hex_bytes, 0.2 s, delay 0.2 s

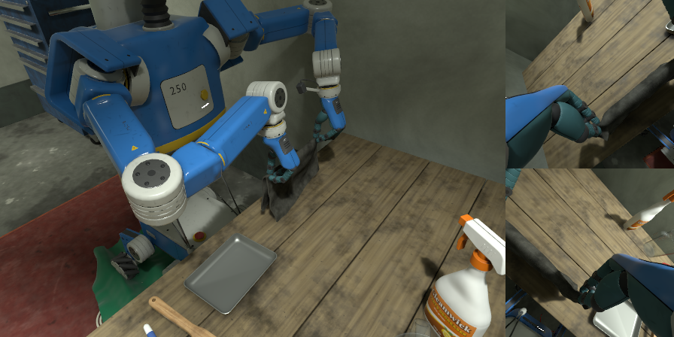R 24 528 705, -35 89 30, 69 46 -56, 0, tips 16 34 125, 22 49 125, 5 47 125. L 170 530 881, -36 89 30, -68 -47 56, 0, tips 15 -34 125, 21 -49 125, 4 -45 124. Base. Camera 685, -4 58 81, 100 6 0

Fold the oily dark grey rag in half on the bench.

8018E672B6ED7F6801FFF8008008008008008008008008008027177329007FD7FDFFF800800800800800800800800800800800800
